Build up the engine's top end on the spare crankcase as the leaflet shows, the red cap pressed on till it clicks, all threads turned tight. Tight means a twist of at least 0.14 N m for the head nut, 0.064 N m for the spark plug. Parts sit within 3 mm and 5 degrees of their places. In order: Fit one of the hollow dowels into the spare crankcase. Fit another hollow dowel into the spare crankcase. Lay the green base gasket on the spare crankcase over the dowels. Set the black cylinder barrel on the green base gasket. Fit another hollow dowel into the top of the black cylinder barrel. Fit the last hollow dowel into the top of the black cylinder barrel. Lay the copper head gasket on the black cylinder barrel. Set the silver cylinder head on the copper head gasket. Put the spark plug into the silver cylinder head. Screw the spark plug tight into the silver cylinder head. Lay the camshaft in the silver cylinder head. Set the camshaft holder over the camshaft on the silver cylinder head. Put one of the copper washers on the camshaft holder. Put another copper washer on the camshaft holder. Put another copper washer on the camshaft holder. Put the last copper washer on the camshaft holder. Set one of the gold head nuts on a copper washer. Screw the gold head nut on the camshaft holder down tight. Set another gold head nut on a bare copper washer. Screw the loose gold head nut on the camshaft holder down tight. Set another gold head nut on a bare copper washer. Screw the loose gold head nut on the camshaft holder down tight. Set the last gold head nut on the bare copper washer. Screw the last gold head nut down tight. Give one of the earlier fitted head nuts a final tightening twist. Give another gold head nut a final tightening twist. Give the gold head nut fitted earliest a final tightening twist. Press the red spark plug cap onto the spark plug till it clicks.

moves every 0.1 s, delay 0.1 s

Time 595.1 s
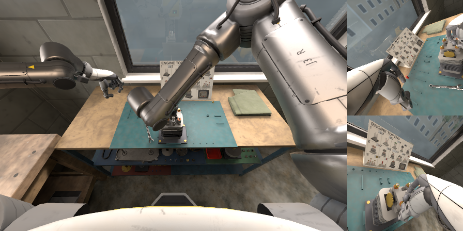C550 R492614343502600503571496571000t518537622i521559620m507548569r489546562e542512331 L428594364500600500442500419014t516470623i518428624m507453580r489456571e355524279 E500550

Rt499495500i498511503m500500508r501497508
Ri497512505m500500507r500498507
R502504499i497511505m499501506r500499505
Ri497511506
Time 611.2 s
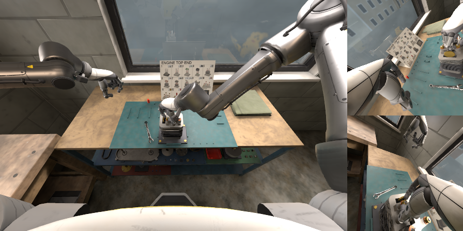C550 R492616342497600502426497567005t517535622i519566624m507547580r489544571e584514328 L427593364500600500442500419013t516470623i518428624m507453580r489456571e355524278 E500550

Rt500499500i500494500
Ri500494500
R501500499t501506499i501496498r500500499
Rt501509498i502493496m500500496r500500497
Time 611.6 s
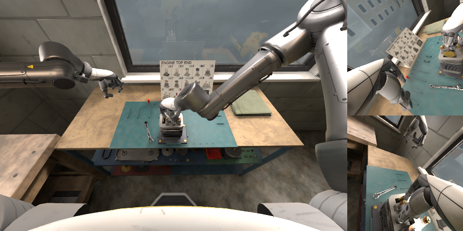C550 R491616343497600502426497567003t517535622i519561625m507547580r489544571e584514328 L427593364500600500442500419013t516470623i518428624m507453580r489456571e355524278 E500550

Rt501510497i502493495
Rt500506498i500495497r500500497
Rt500505499m500500497r500500497
Rt500505499m500500497r500500497
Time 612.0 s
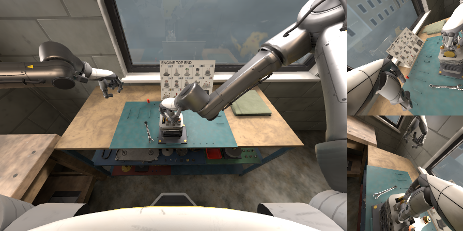C550 R491616343497600502426497567001t517537622i519562624m507547576r489544567e584514328 L427593364500600500442500419013t516470623i518428624m507453580r489456571e355524278 E500550

Rt500505499m500500497r500500497
Rt500505498m500500497r500501497
hold
Rt500505498m500500497r500501497
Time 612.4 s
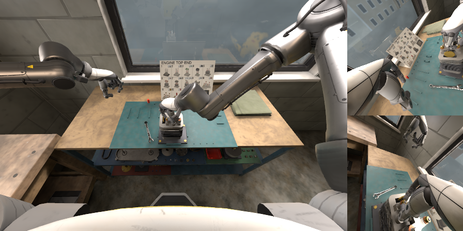C550 R492616343497600502426497567002t517537622i519562624m507547571r489545563e584514328 L427593364500600500442500419013t516470623i518428624m507453580r489456571e355524278 E500550

hold
Rm500501497r500501498
R501499499500501500500
R501499499500506500500
R501499499500511500500
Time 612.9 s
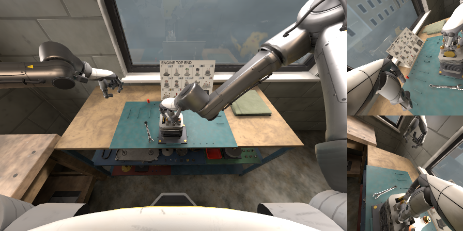C550 R491616343497600502428497570002t517537622i519562624m507548568r489546561e583515329 L427593364500600500442500419013t516470623i518428624m507453580r489456571e355524278 E500550

R501499498501514500500
R501499498501515500500
R501499499500514500500t500507498r500501499e486498503
R501499499500514500500t500508498i501493497
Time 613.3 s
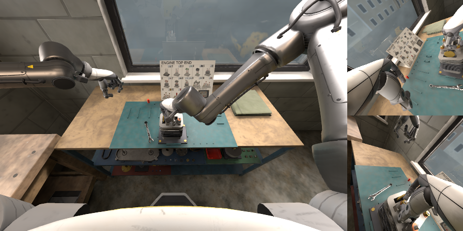C550 R492616343497600503444497583003t517536622i519562624m507548568r489546561e580515330 L427593364500600500442500419013t516470623i518428624m507453580r489456571e355524278 E500550

R501499498500514499500t500506498i501495498
R501499498500514499500t500508497i501494497
R501499499501514500500t500509497i501493496
R501499499501514500500t500509497
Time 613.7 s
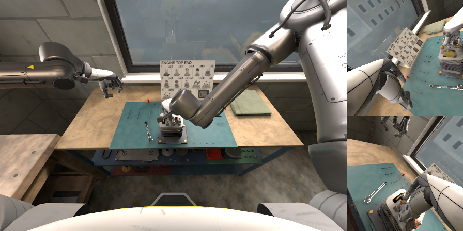C550 R492616343498600503463497593003t517536622i519562624m507548568r489547560e574515331 L428594364500600500442500419013t516470623i518428624m507453580r489456571e356524278 E500550

R501499499500514500500t500509497e482498502
R502499499500514499500t500509497i501493497
R502499499500515499500t500510497
R501499498500514500500t500510497i501492497
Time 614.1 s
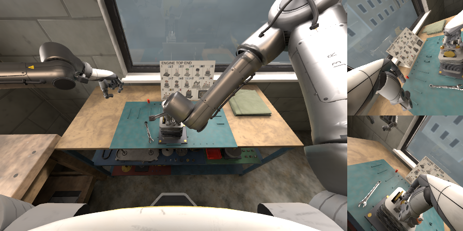C550 R492616343500600503483497599002t517536622i519562623m507548568r489547560e567514332 L428594364500600500442500419013t516470623i518428624m507453580r489456571e356524279 E500550

R501499498501514500500t500510497
R501499499501514500500t500508497i501493497
R501499499500514500500t500507498i501495498m500501499e483499500
R500499499500514500500t500506498
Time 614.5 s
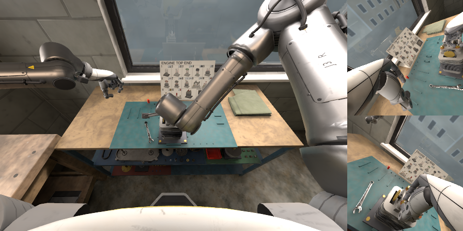C550 R492616342500600503506497600002t517537622i519561624m507549568r489547560e561515332 L428594364500600500442500419013t516470623i518428624m507453580r489456571e355524278 E500550

R500499499500514499500t500506498i501496498
R500500499500514499500t500507498i501495498
R501500499500514500500t500508497i501494497
R501499499500514500500t500510497i501493497
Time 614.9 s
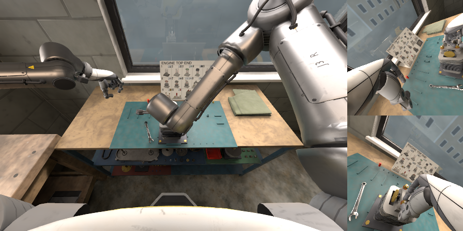C550 R492616342501600503524497597002t517537622i519561623m507549567r489547560e555515333 L428594364500600500442500419013t516470623i518428624m507453580r489456571e356524279 E500550

R501499499500514500500t500511496i501491496
R501499499500514500500t500510497i501493497e486501499
R501500499500514500500t500511496i501492496
R501500499500514499500t500510497i501493497
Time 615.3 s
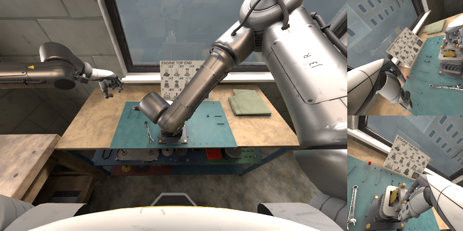C550 R492616342501600503544497590002t517537622i519561624m507549567r489547560e551515332 L428594364500600500442500419013t516470623i518428624m507453580r489456571e356524279 E500550

R501499498500515499500t500510496
R501499498500514500500t501511496i502492496
R502500498500508500500t501512495i502490495
Rt501513495
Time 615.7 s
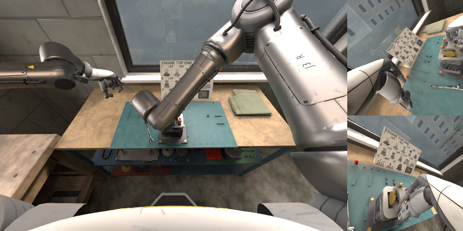C550 R492616342502600502559497581002t518537622i519562624m507549567r489547560e547516332 L428594364500600500442500419013t516470623i518428624m507453580r489456571e356524278 E500550

Rt501513495
Rt501513495
Rt501513495
Rt501513495
Rt501513495
Rt501513495
Rt501513495i502489495
Rt501513495
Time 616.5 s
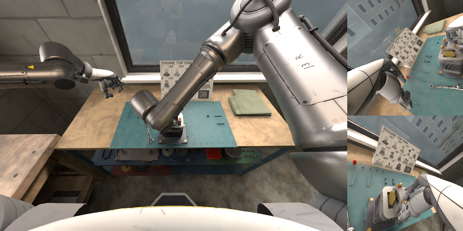C550 R492616342502600503559496580002t518537622i519562624m507549567r489547560e547516332 L428594364500600500442500419013t516470623i518428624m507453580r489456571e356524278 E500550

Rt501513495
Rt501513495
Rt501513495
Rt501513495
Rt501513495
Rt501510496i501491496
Rt500503499i500497499
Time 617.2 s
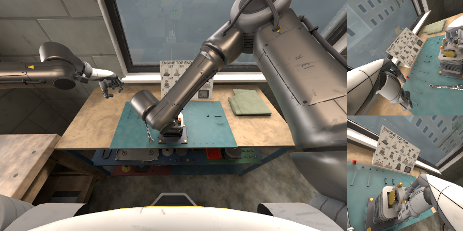C550 R492616342503600502559497580003t517536622i520563624m507549567r489547560e547516332 L428594364500600500442500419013t516470623i518428624m507453580r489456571e356524278 E500550

Rt500499500i500501500
hold
Rt500499500i500501500
Rt500499500i500501500
Rt500497500i500504500
Rt499494500i499508500m500499504r500499503
R501499499i498508499m500499506r500499505
Rt499498500i498503500m500500507r500499506
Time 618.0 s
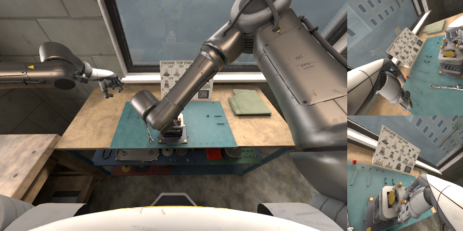C550 R492616342502600502559497581010t517532622i519568624m507548569r489546562e547516332 L428594364500600500442500419013t516470623i518428624m507453580r489456571e356524278 E500550

Rt500501500m500500507r500499506
Rm500500506r500499505
Ri500499500m500499504r500498504
Rm500499503r500499503
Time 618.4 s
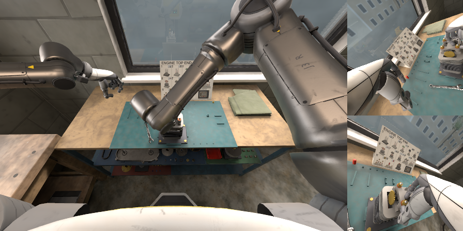C550 R492616342502600502559497581011t517532622i518570624m507548578r489545569e547516332 L428594364500600500442500419013t516470623i518428624m507453580r489456571e356524278 E500550

hold
Rr500500501
Rm500500501
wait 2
R501499499500483500500
R501499499500467500500e524496501
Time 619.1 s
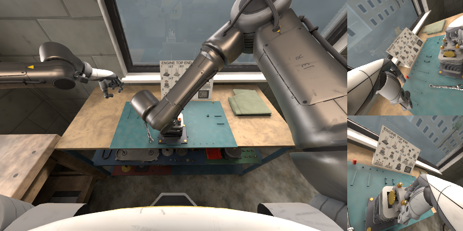C550 R492616342502600502557497582010t517532622i518570624m507547580r489544571e549516332 L428594364500600500442500419013t516470623i518428624m507453580r489456571e356524278 E500550

R503500499500460501500
R503500499500459501500e538498500
R502500499500458501500
R501499499500458501500e545501497
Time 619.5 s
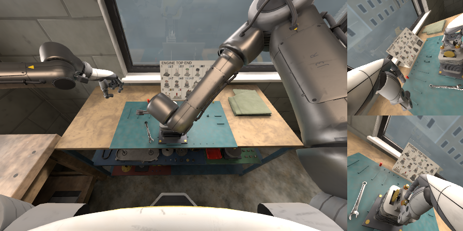C550 R492616343501600503503497600010t517532622i518570624m507547580r489544571e563515332 L428594364500600500442500419013t516470623i518428624m507453580r489456571e355524279 E500550

R501499499500458501500
R502499499500458501500e545503493
R502500499500458501500
R502499500500461501500t500501500i500498499e533500492
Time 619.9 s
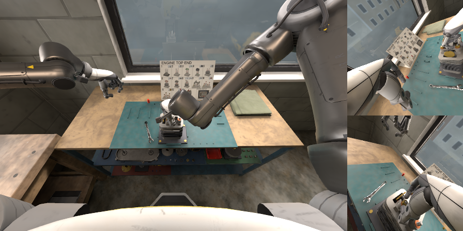C550 R491616343500600503445497583010t517532622i518570624m507547580r489544571e580515330 L427593364500600500442500419013t516470623i518428624m507453580r489456571e355524278 E500550

R502499500499475502500t501504501i501494500
Rt501504500
R501499499t501505500
Rt501505500i501495500
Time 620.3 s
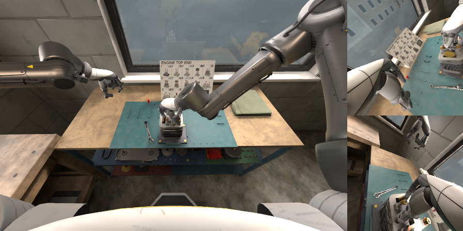C550 R491616343498600502423497563004t517535622i519565624m507547580r489544571e584515328 L427593364500600500442500419013t516470623i518428624m507453580r489456571e355524278 E500550

R501499499500500500500t500501500i500495500
Ri500494500
Rt500504498i500497498
Rt501510497i501493496m500500497r500500498
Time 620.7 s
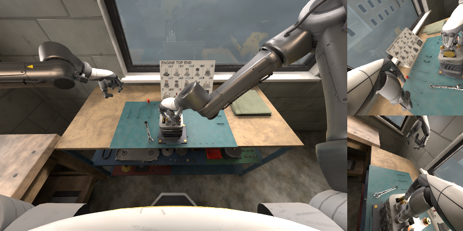C550 R491616343498600502423497563003t517535623i519562625m507547580r489544571e584514328 L427593364500600500442500419013t516470623i518428624m507453580r489456571e355524278 E500550

Rt501515495i502489493r500500497
Rt501515495m500500496r500500497
Rt501511496i502490495m499500497r500500497
Rt501513496i502490496m499500497r500500497
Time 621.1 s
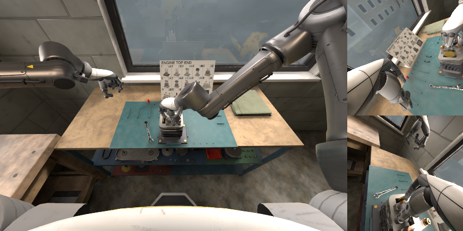C550 R491615343497600502423497563000t518538622i520559622m507548577r489544568e585514328 L427593364500600500442500419013t516470623i518428624m507453580r489456571e355524279 E500550

Rt501513496i502491496m500500497r500500497
Rt501513496m500500497r500500497
Rt501513496m500500497r500501497
Rt501514495m500500497r500501497
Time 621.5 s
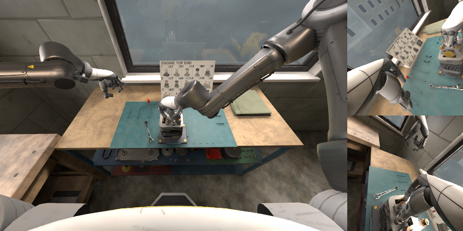C550 R491614343497600502423496563000t518538622i521558621m507548574r489544565e585513328 L427593364500600500442500419014t516470623i518428624m507453580r489456571e355524279 E500550

R502507500t501514495m500500497r500501497
R502505500t501514495m500500497
R502503500t501513496r500501498
R502502500t501509497i500496499m500499501r500500502
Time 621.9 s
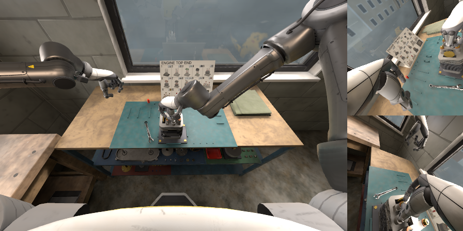C550 R491614343497600502423497563000t518538622i521558621m507549571r489545561e585513328 L427593364500600500442500419014t516470623i518428624m507453580r489456571e355524279 E500550

R502501500t500501499i499505502m500499505r500499506
R502501500t499495500i497511503m500498508
Ri498512503m500499508r500499506
Ri497512503r500499505
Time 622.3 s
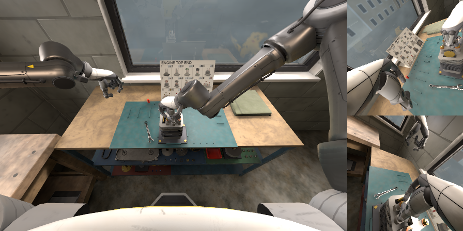C550 R491614343497600502423497563002t517536622i520562622m507547577r489544567e585513328 L427593364500600500442500419013t516470623i518428624m507453580r489456571e355524279 E500550

Ri499505501
Rt500499500i499500500
Rt500499500r500500501
hold
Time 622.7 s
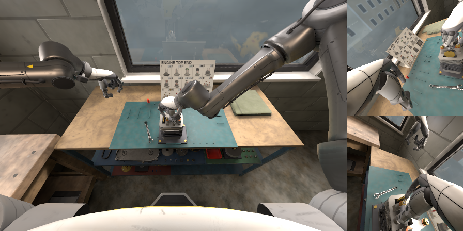C550 R492614343498600502423497563009t517533622i518570624m507546580r489543571e585513327 L427593364500600500442500419013t516470623i518428624m507453580r489456571e355524278 E500550

Ri500499500
hold
R501501499
R501502499500501500500
R501503499
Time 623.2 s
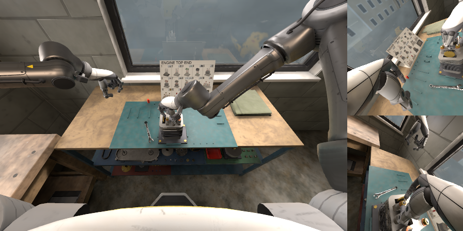C550 R492615343498600502423497564009t517532622i518569624m507546580r489543571e585513328 L427593364500600500442500419013t516470623i518428624m507453580r489456571e355524278 E500550

R501503498500501500500
hold
hold
hold
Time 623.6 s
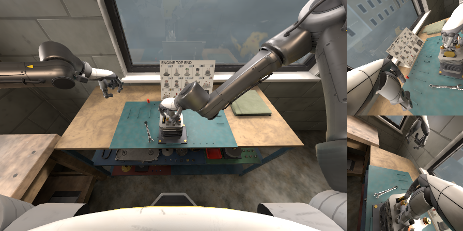C550 R491616342498600502424497565009t517532622i518569624m507546580r489543571e584514328 L427593364500600500442500419013t516470623i518428624m507453580r489456571e355524278 E500550

Rt501503500i501496500
Rt501505500i501495500
Ri501495500
Rt501505500i500495500
Rt500501500i500495500
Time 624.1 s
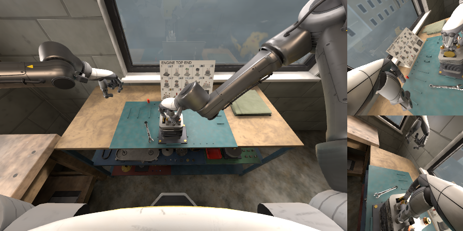C550 R492616342498600502424497564003t517536622i519564624m507546580r489543571e584514328 L427593364500600500442500419013t516470623i518428624m507453580r489456571e355524278 E500550

Rt500499500i500495500
Rt500499500i501494500
Rt501504499i501497498
Rt501509497i502492495m500500497r500501498
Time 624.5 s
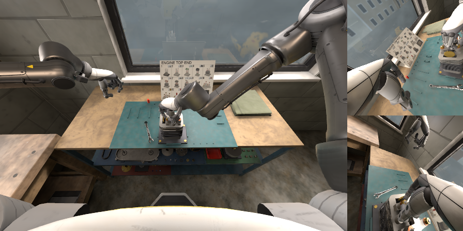C550 R491616343498600502424497565002t517535623i519561625m507547580r489543571e584514328 L427593364500600500442500419013t516470623i518428624m507453580r489456571e355524278 E500550

Rt501514495i502488492m500500496r500500497
Rt501514495i502487492r500500497
Rt501513496m500500497r500500497
Rt501513496m500500497r500500497
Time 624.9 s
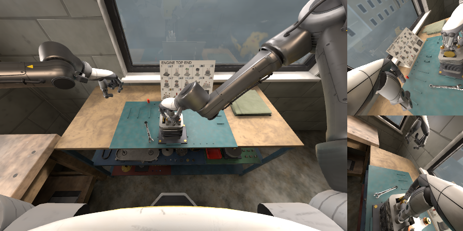C550 R491616342498600502424497564001t518537622i519562624m507547576r489543568e584514328 L427593364500600500442500419013t516470623i518428624m507453580r489456571e355524278 E500550

Rt501513496m500500497r500500497
Rt501512496m500500497r500500497
Rt501512496m500500497r500501497
Rt501512496m500500497r500501497
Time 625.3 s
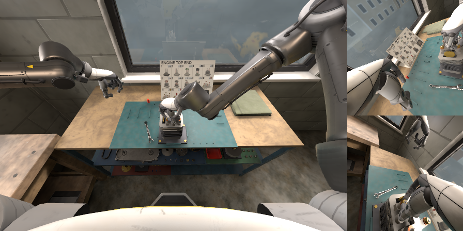C550 R491616342498600502424497564001t518538622i519562624m507547572r489544564e584514328 L427593364500600500442500419013t516470623i518428624m507453580r489456571e355524278 E500550

R501499499501505500500t501512496m500500497r500501497
R502499499501512500500t501512496m500501497r500501498
R502499499500517500500t501512496r500501498e489501504
R501500498500519500500t501513496i503487493r500502499
